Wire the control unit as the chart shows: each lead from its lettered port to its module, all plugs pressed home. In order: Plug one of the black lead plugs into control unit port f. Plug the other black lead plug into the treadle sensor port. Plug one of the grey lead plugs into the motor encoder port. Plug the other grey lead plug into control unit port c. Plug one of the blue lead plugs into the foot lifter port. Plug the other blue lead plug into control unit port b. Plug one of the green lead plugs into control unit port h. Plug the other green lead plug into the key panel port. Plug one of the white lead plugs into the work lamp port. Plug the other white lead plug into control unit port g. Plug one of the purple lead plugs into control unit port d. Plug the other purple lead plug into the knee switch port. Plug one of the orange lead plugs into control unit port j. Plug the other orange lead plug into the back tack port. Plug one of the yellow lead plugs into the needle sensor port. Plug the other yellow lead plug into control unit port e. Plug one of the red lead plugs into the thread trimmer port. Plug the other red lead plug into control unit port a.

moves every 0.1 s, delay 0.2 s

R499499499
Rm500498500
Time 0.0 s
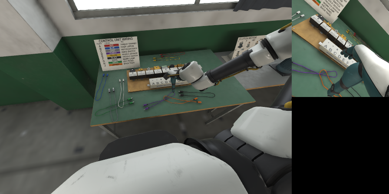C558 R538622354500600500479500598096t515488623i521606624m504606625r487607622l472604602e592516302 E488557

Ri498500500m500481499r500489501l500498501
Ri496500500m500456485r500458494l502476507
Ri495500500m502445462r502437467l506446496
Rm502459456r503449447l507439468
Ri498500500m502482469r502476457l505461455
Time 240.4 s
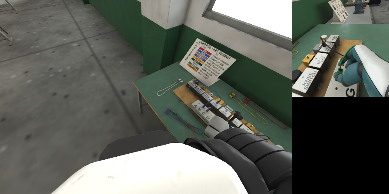C557 R647667286562572532551494414006t515531624i515561625m506544574r490540566l479539559e606594227 E488557

Rt500503500i500495500
Rt500503500i501495500
Rt500499500i501495500
R499500501t500499500
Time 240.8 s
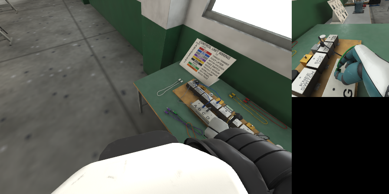C557 R646668285562572532551494414002t515533624i516557626m506544574r490540566l479539559e605594226 E488557

R499503501t500507498i501492497m500500499r500500499l500500499
R500505502t500509498i501492497m500500497r500500497l500500497
R501507503
R501508503m500500497r500500497
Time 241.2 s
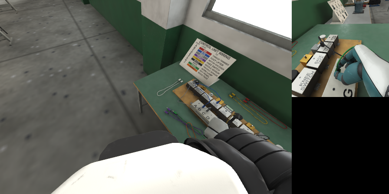C557 R647669286562571532551493414001t516533624i516554626m506544572r490540564l479539558e605596226 E488557

R501508503t500508498m500500497r500501498l500501498
R500508502
R500507501
R499509500
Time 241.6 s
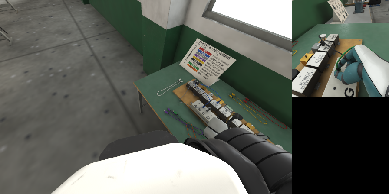C557 R648670286563571532551493414001t516534624i517555626m506544569r490541562l479540556e603598227 E488557

R499510500
Rm500500501
R500510500
R501508501t498510497i501488496m500500499
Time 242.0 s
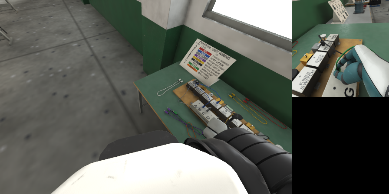C557 R648671286563571532551493414002t518533624i516557626m506544569r490541562l479540555e603599227 E488557

R499505500t498512497i502487496r500500499
Rt499513496i503486495l500500499
Rt499514496i503485494m500500499r499501498
Rt498515495i502483493m500500498l500500499
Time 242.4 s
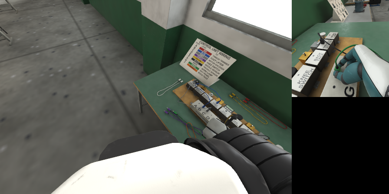C557 R647673286562571532551493414002t518533624i516557626m506544568r490541561l479540555e601601226 E488557

Rt498516495i502483493r500501498l500500499
Rt498517494i503482493l500500499
R499501500t498515495i502485494
R499498500t497506498i500496497m500500502r500499503l501500502
R499496500t497497500i499506499m500500506r500497504l500500503
R499496500t497494500i499509500m500500506r500497504l500500504
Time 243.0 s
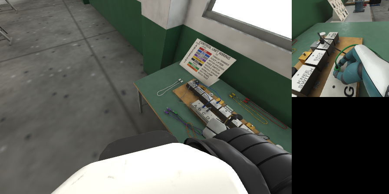C557 R647673286562571532551494414002t518533624i516557626m506544566r490542559l478540553e601600226 E488557

R499496500t498494500i499510500m500500505r500499503
Rt498496500i499506500r500500502
R496494500t500499500m500500502l500500501
R493492498r500501502l501499502
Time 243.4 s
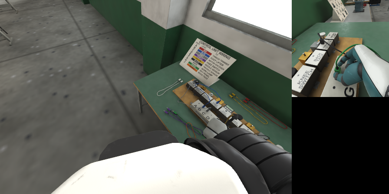C557 R647672286562572532551494414012t515527624i515566625m506544573r490539564l478540558e601599226 E488557

R491489497
R491488496
R493489497i500500501
hold
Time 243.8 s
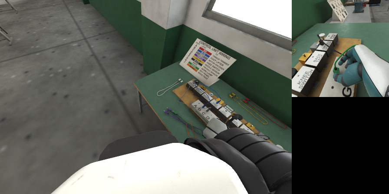C557 R645670285562572532551494414013t515527624i515567625m506544575r490540566l479540560e604596225 E488557

Ri500499500
hold
hold
hold
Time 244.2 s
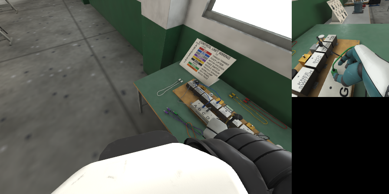C557 R644668284562572532551494414013t515527624i515566626m506544575r490540566l479539560e605595225 E488557

hold
hold
R498488504502500499500t500505500i500495500
R497476507505500499500
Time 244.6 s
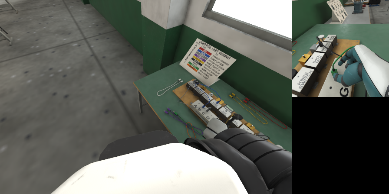C557 R644668284562572532551494414013t515527624i515566625m506544575r490540566l479539560e604595225 E488557

R493467512507498499500t500505500i500495500
R489466516507496499500t500505500i501495500
R486472518507494499500t500504500i501495500
R487480519506492499500t500504500
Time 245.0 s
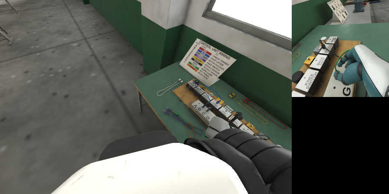C557 R642659287562569538552499415005t515532624i515561625m506544575r490540566l479539560e615579231 E488557

R489486518505492499500t500503499i500497499e515460542
R489489519504491500500t500502500i500499500e511465542
R489491521504490500500t500504499i500496499m500500499e505481526
R493494515503494500500t500508497i501491497m500500497r500500498l500500498e501496506
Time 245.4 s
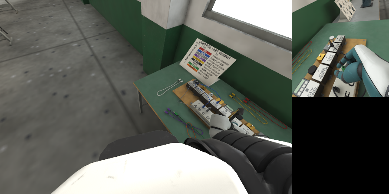C557 R637650296557564551563506422000t515537624i516556625m506544575r490540566l479539560e621564247 E488557

Rt499500500i500501500m499500500r499500500l500499500e500500501
Rm500500501r500500501
Rt500498501r500500501l500500501
hold
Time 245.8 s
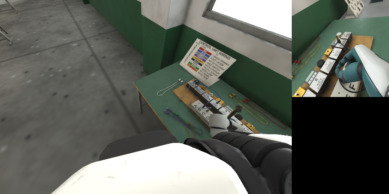C557 R635649300554563556567508426000t515539624i516555625m506544574r490540566l479539559e621563248 E488557

hold
B502500500
B508500500
B519499500
B530498500
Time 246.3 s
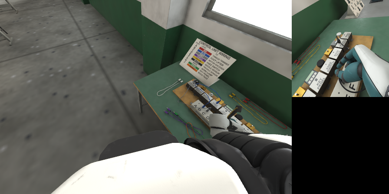C557 R635649300554562556567508426000t515538624i516556625m506544574r490540566l479539560e621563249 E488557

B539498500
B546498501
B549498501
B550498500
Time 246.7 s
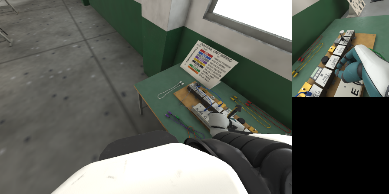C557 R635649301554563556567508426000t515538624i516556625m506544574r490540566l479539560e621563249 E488557

B548498500
B543498500
B535499500
B524499500
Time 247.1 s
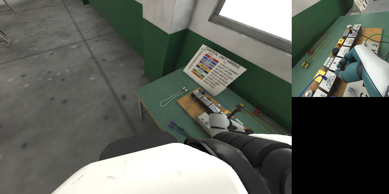C557 R635649299555563556567508426000t515538624i516556625m506544574r490540566l479539560e621563249 E488557

B513499501
hold
hold
hold
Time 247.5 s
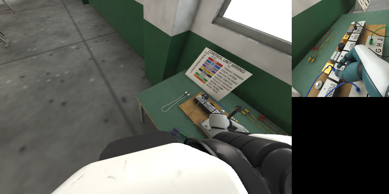C558 R636650299555563556567508426000t515538624i516556625m506544574r490540566l479539560e622563246 E488557

hold
hold
R498498504
R497492509502500498500e497513485
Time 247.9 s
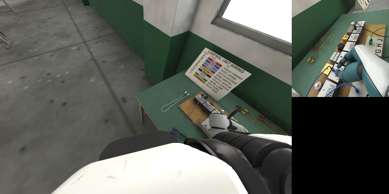C557 R635649300554563556567508426000t515538624i516556625m506544574r490540566l479539560e621563249 E488557

R495485514505500496500e494524476
R493479518507501495500e494523483
R492475521508501495500e494518492
R493477519507501495500e495514496
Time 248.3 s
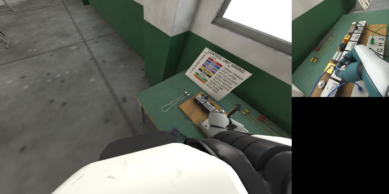C557 R634644304557557559567509426000t515538624i516556625m506544574r490540566l479539560e620570242 E488557

R495482515505501496500e496512496
R497491508
R498496503
hold
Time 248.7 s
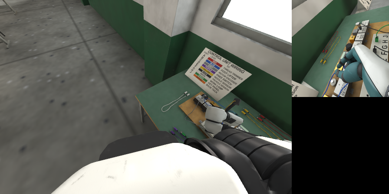C557 R633638310561550562566511426000t515538624i516556625m506544574r490540566l479539560e618575241 E488557

hold
hold
hold
R498500502501500500500
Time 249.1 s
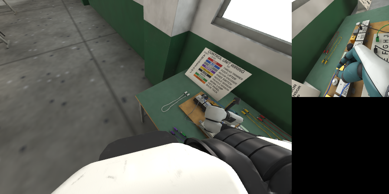C557 R633637310561550562566511426000t515538624i516556625m506544574r490540566l479539560e618575241 E488557

R498501504503499501500
R498503505505499502500
R498504507507499504500
R497506508509499505500
R496507511511499506500
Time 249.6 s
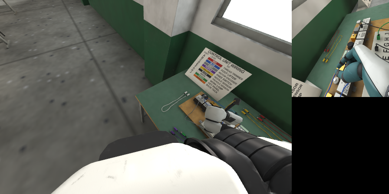C557 R633638312559548565566516427000t515538624i516556625m506544574r490540566l479539560e618575240 E488557

R496509512513499508500
R495510513514498509500
R494511515515498510500
R493513515516498512500
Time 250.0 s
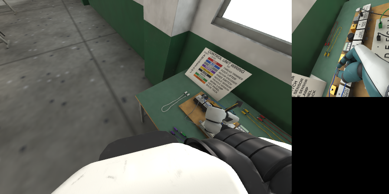C557 R631642317553541574565537434000t515538624i516556625m506544574r490540566l479539560e618575239 E488557

R492513516517498514500
R490513517518498515500
R489514517518498517500
R487515516518498519500
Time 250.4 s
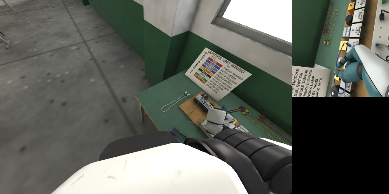C557 R629647322546532583559559444000t515538624i516556625m506544574r490540566l479539560e616578237 E488557

R485515515516497520500
R483515514515498522500
R481515512514498523500
R479516510513498525500
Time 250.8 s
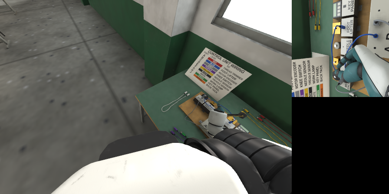C557 R624653329536522591541584463000t515538624i516556625m506544574r490540566l479539560e615580234 E488557

R476517507511497526500
R475516504509497527500
R474517501506497528500
R472517498504497528500
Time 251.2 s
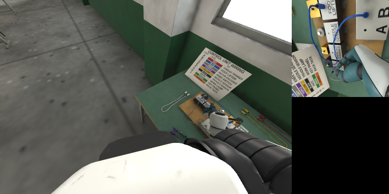C557 R614660333527516595505598482000t515538624i516556625m506544574r490540566l479539560e614582232 E488557

R471517494501497528500
R470517490498497528500
R470517487495497528500
R469516484493497528500
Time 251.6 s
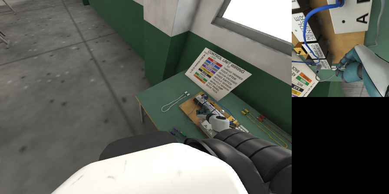C557 R604667331518520596472595485000t515538624i516556625m506544574r490540566l479539560e613584229 E488557

R470516480491498527500
R471514476489498525500
R473512474488497523500
R474511472486497522500
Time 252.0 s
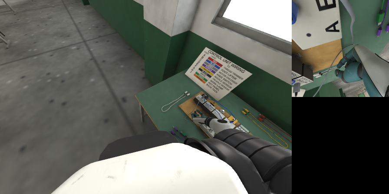C557 R592673324505534594439576476000t515538624i516556625m506544574r490540566l479539560e611585227 E488557

R476510471485497521500
R478508471485498519500
R480506471485498517500
R482504471484498515500
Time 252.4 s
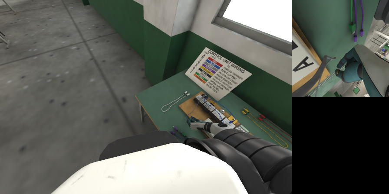C557 R582679312489550586421548462000t515538624i516556625m506544574r490540566l479539560e610587225 E488557

R484503472485497513500
R487502475486498512500
R489501477487498510500
R490500480489498508500
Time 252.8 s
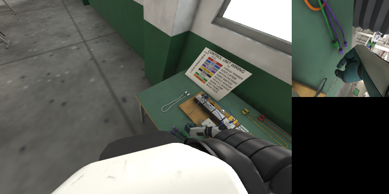C557 R574681299475563574415523452000t515538624i516556625m506544574r490540566l479539560e609588223 E488557

R492500483490498507500
R493499486492499506500
R495499490494499504500
R497499493496499502500
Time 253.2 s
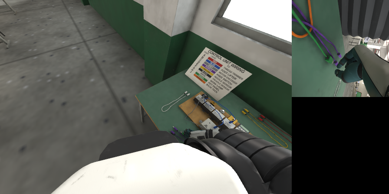C557 R571682291466570563414505448000t515538624i516556625m506544574r490540566l479539560e608589223 E488557

R498499498
R498498500499500500500
hold
hold
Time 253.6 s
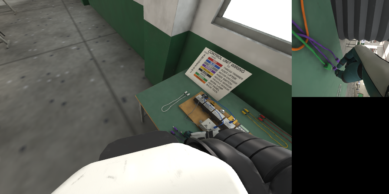C557 R570682288464572559415500448000t515538624i516556625m506544574r490540566l479539560e608589223 E488557

hold
Rt500487500i499513500
hold
hold
hold
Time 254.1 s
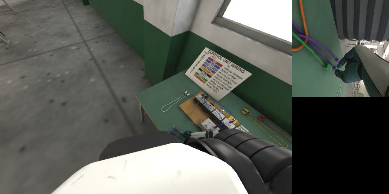C557 R569682288464572559415500448006t515532624i516562625m506544574r490540566l479539560e608589223 E488557

hold
hold
hold
hold
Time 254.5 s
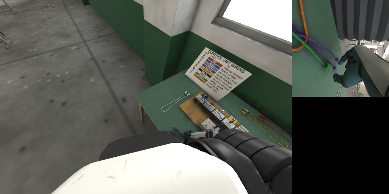C557 R569682288464572559415500448016t515525624i515569625m506544574r490540566l479539560e608589223 E488557

R501501502
R504504505500501500500
R506508506
R505510506500501500500
R502509504
R500507502
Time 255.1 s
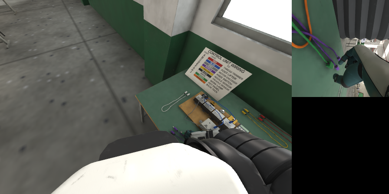C557 R572685290464572560414500449016t515525624i515569625m506544574r490540566l479539560e606593224 E488557

R499504501
R499502500
hold
hold
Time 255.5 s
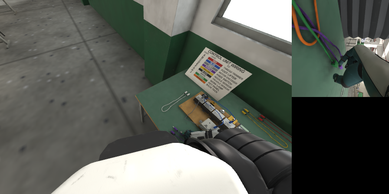C557 R572687291464571560414499449016t515525624i515569625m506544574r490540566l479539560e604595224 E488557

hold
Ri501500501
R499500502i501499501
R499500503
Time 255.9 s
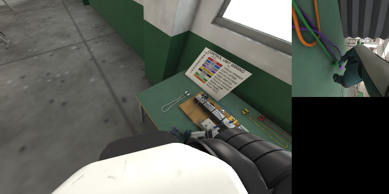C557 R572687290464572560414499449017t515525624i514570625m507544574r490540566l479539560e604595224 E488557

R500501503
R502500501500501499500
R503500502
R502500506
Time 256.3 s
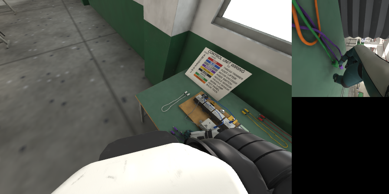C557 R572688291464572560414499449017t515525624i515570626m507544574r490540566l479539560e604595224 E488557

R502501507i501496499
R504501505
R505502503i501496499
R504503504i501495499
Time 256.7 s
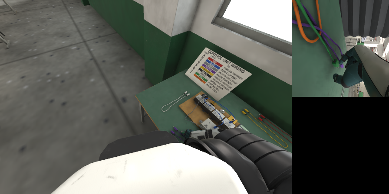C557 R573688292464572560414499449018t515525624i515571626m507544574r490540566l479539560e604596225 E488557

R502502504i501494499
Ri502492499
R502501503i502491499
Ri502491499
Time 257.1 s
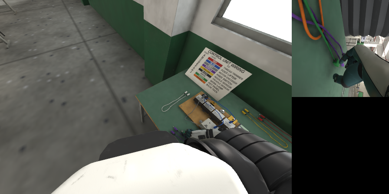C557 R575688293464572560414499449018t515525624i514572626m507544574r490540566l479539560e604597226 E488557

R501501502
Ri502491498
hold
hold
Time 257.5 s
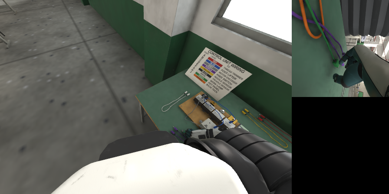C557 R575688293464572560414499449017t515525624i514571625m507544574r490540566l479539560e604597226 E488557

Ri502494499
Ri502494500
Ri502495500
hold
hold
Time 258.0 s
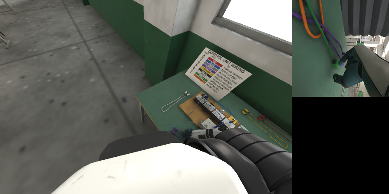C557 R575688293464572560414499449015t515525624i515567625m507544574r490540566l479539560e604597226 E488557

Ri502496500
R501499501
R501495501i501497500
R500490501
R499485501i500499499
R498482500i499503500
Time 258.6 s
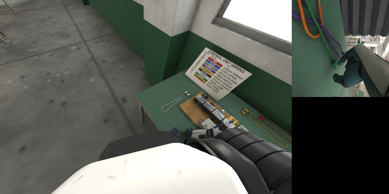C557 R575686293465572560414500450014t515525624i516564625m506544574r490540566l479539560e605594226 E488557

R498483500i499504500
R498487500
Ri499502500
R499497501
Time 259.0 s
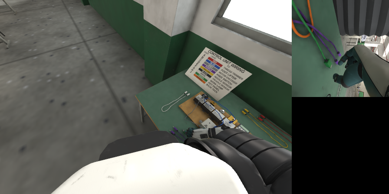C557 R575681293465572560414500450016t515525624i516568625m506544574r490540566l479539560e610587226 E488557

hold
hold
R498504498i500501500
R497509495500500499500t500504499i500496499m500500499l500500499
R496514494t500499500i500501500m499500500l501500500
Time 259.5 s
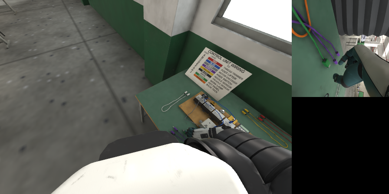C557 R575681293465572560414500450016t515525624i515568625m506544574r490540566l479539560e610588226 E488557

R496516495t500505499i500495499m500500499r500500499l500500499
R497515497t501510498i502490498m500500497r500500497l500500497
R499512499500500499500t501516496i502485496l500500497
R499509501t499496501i499504501m500500502r500500501l500500501
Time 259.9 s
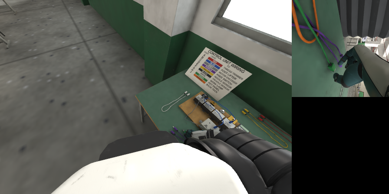C557 R574687291465572560414501450008t515530623i516563624m506544573r490540565l479539558e605594224 E488557

R499507501m500500502l500500502
Rt501489503i498511503m500500502
Rt501495501i499504501m500500501l500500501
Rt501499500i500501500
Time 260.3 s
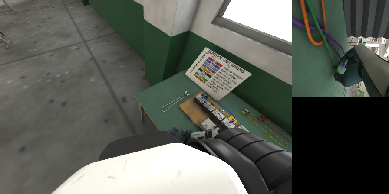C557 R574691291466572560414501450014t514527624i515567625m506544574r490540566l478539559e602597224 E488557

Ri500499500
Rt500501500
R499499500t500504500i500495500
R499500500i501494500
R499501501t500504500i501494500
Rt500504500i501494500
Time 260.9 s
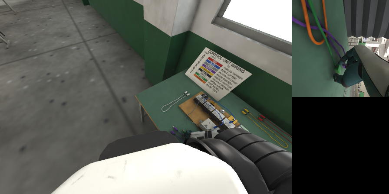C557 R574691291466572560414501450012t515528624i515566626m506544574r490540566l478539559e602597224 E488557

Ri501493499
Rt500503500i501492499
Rt500504500i501491499
Ri501494499
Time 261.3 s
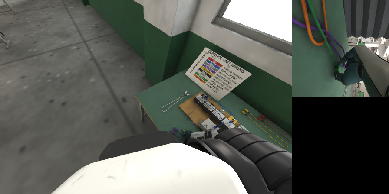C557 R574691291465572560414501449006t515532624i515562626m506544574r490540566l478539559e602598225 E488557

Rt501506498i502490497m500500499
Rt501514495i503482493m500500497r500500497l501500497
R500501501t502520492i505476490
Rm500500497r500500497
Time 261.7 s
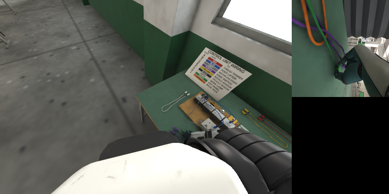C557 R574690291465572560414501449004t515534624i515561626m506544574r490540566l478539559e602598225 E488557

Rt502520493i502476490m500500497r500500497l501501498
Rt503519493i495479491m500500497r500500497l501501498
Rm500500497l500500498
Ri502478491m500500497r500500497l500500498
